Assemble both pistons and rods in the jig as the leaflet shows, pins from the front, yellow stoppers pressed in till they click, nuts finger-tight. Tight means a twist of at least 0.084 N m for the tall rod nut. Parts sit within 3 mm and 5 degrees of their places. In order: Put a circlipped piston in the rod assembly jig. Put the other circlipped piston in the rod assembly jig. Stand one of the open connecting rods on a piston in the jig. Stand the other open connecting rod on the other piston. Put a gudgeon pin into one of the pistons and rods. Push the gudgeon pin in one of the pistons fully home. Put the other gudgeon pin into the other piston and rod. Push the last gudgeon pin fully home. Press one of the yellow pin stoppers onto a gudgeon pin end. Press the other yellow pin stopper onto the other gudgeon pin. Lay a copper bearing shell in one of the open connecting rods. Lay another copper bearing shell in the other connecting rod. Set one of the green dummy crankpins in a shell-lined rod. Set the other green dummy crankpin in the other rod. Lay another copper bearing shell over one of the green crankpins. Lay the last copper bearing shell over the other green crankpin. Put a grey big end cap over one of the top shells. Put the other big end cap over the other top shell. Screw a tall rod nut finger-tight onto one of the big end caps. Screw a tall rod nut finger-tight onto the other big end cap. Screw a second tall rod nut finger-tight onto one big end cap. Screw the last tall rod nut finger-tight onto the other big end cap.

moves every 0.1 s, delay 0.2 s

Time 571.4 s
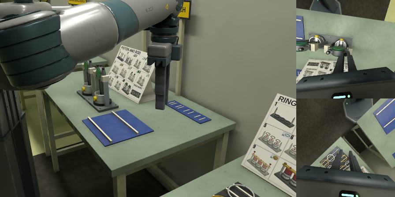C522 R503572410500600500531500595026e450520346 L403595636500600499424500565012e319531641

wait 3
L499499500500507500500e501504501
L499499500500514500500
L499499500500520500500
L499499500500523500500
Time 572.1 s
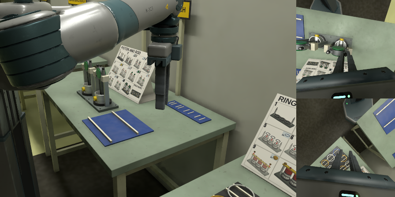C522 R503572410500600500531500595026e450520346 L403595636500600499425500567012e319531641

L499499500500524500500e501502501
L499499500500524500500
L499499500500525499500
L499499499500524499500
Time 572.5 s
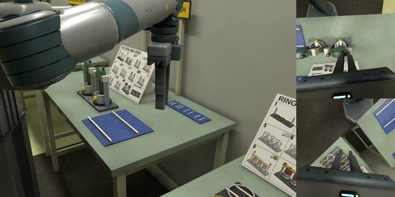C522 R503572410500600500531500595026e450520346 L403595636500600499440500580012e319531641

L499499499500518499500e501505500
hold
hold
hold
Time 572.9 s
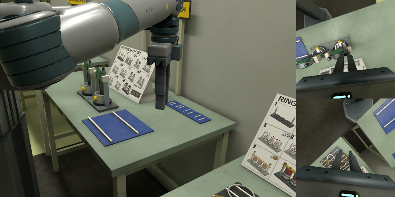C522 R503572410500600500531500595026e450520346 L403595636500600500462500592013e319533641

hold
L499499499500501500500
hold
hold
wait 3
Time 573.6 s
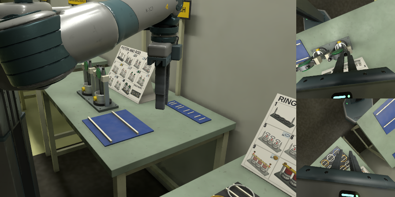C522 R503572410500600500531500595026e450520346 L403595636500600500464500593013e319533641

hold
hold
hold
hold
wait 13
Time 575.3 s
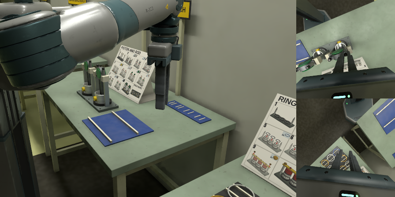C522 R503572410500600500531500595026e450520346 L403595636500600500464500593013e319533641

hold
hold
hold
hold
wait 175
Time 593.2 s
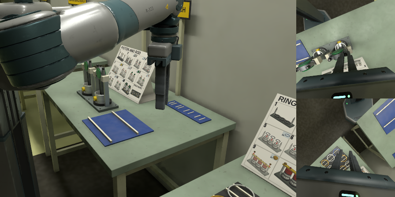C522 R503572410500600500531500595026e450520346 L403595636500600500464500593013e319533641

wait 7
L499500500500501500514
L499500500500501500513
hold
L499499500500500500500
hold
L499492499
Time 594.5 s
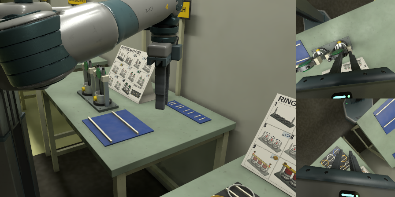C522 R503572410500600500531500595026e450520346 L403595636500600500465500594026e319533641

L500484499
L507473497
L515466494
L532465488e542492527
L548469483e564493536
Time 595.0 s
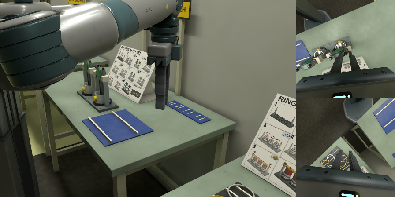C522 R503572410500600500531500595026e450520346 L404590636500600500464500593026e321531643

L562476478e583495541
L571482475500500500500e596498540
L575486473e601502535
L577488472
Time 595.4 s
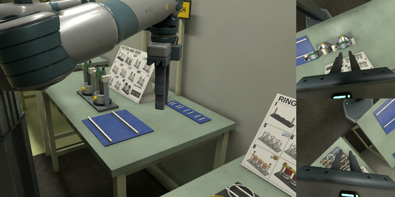C522 R503572410500600500531500595026e450521346 L419581631500600500464500593026e342529655

L577489471
L577489471
L574490472
L571490474
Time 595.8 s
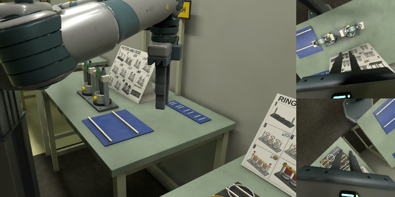C522 R503572410500600500531500595026e450520346 L443577623499600500464500593026e374531663

L564491476
L557491478
L549492481
L541493484e548500488
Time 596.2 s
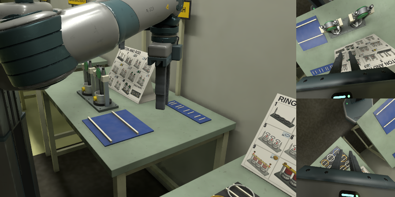C522 R503572410500600500531500595026e449520346 L462575617499600500464500593026e395532663

L533495487e537497490
L525496490e530498491
L516497494
hold
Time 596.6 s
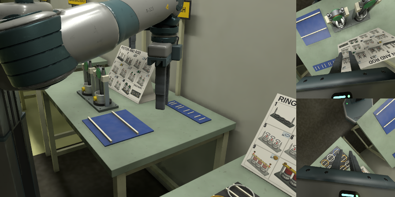C522 R503572410500600500531500595026e449520346 L476573612499600500464500593026e411532660

hold
hold
hold
B500500502
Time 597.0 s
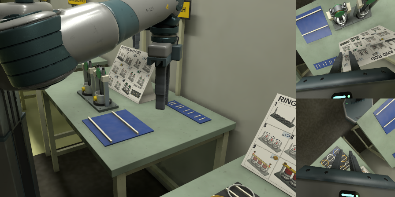C522 R503572410500600500531500595026e449520346 L481572611500600500464500593026e416532658

B500500511
B500501526
B500502542
L499500502 B500502555
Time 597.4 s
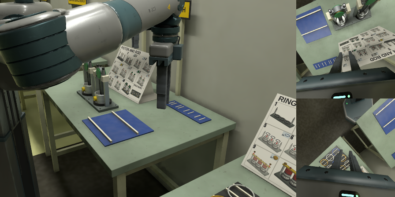C522 R506573414500600501528499596026e454520349 L477572614500600500461500592026e410532660

B500502565
B500503572
B500503575
B499503574
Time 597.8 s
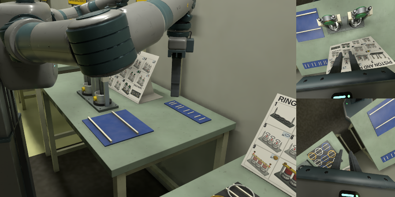C522 R517572437500600500513500599026e472520361 L458572630500600500448500585026e389532664

B499503570
B500502563
B500502553
B500501539
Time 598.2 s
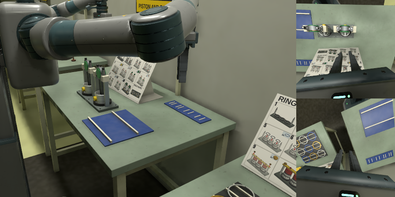C522 R525572473500600500491500600026e502520392 L424572647500600500430500571026e345532665

B500501523
hold
hold
hold
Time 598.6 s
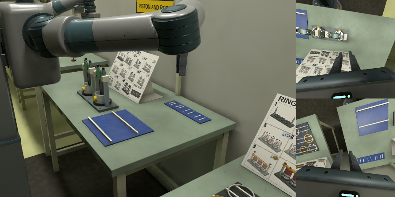C522 R526572486500600500483500599026e510520403 L412572652500600500424500565026e332532663

hold
hold
R493500507500498500524
R486502515500495500500
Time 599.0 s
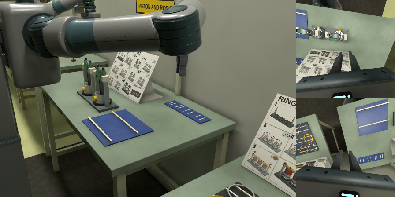C522 R527572485500600500483500599026e510520403 L412572651500600500424500566026e332532663

R476503526500491500500
R467505536500486500500
R458506547500480500500
R450508556500474500500e523491554
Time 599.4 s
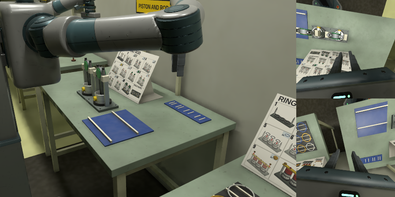C522 R523573490500600500478500597050e511520406 L412572651500600500424500566026e333532663

R444509562500469500500
R441509565500464500500
R440509566500461500500
R440509567500458501500
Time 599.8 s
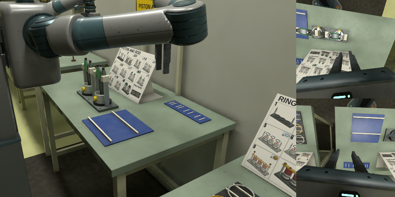C522 R506576509501600500448501586050e519517426 L412572651500600500424500566026e333532663

R440510567500456501500
R439510567501454501500e506500595
R439510567501454501500
R439510566501454501500
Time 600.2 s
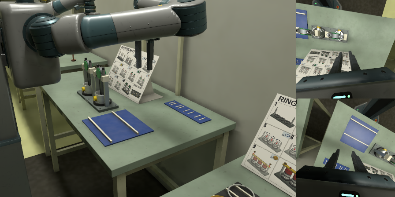C522 R487579530501600499416501554050e523516454 L412572651500600500424500566026e333532663

R440510566501454501500
R440509566501455500500
R440509566501457500500
R440510566501459500500
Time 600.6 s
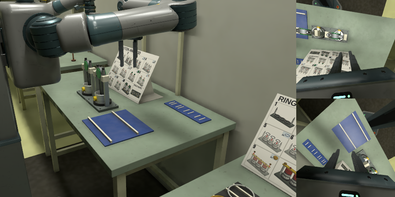C522 R469582550500600499400500508050e520517483 L412572651500600500424500566026e333532663

R442509565501463500500e465508583
R444509562501467500500e461507577
R449508556501473500500e461506567
R454507550501478500500
